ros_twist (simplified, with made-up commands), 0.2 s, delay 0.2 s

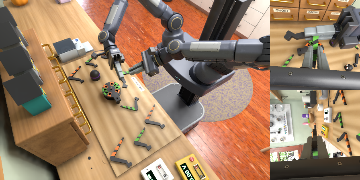R 558 38 216, 18 96 -23, 6 -25 -97, 9. L 502 42 224, 74 -41 -54, -35 -91 21, 9. Base. Camera 769 497 821, -31 -49 -82, -85 53 0

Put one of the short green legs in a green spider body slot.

right_twist: {linear: {x: 0.000, y: 0.000, z: 0.000}, angular: {x: 0.00, y: 0.00, z: 0.00}}
right_gripper: {position: 0.000}
left_twist: {linear: {x: 0.000, y: 0.000, z: 0.000}, angular: {x: 0.00, y: 0.00, z: 0.00}}
left_gripper: {position: 0.031}
cmd_vel: {linear: {x: 0.000, y: 0.000}, angular: {z: 0.00}}
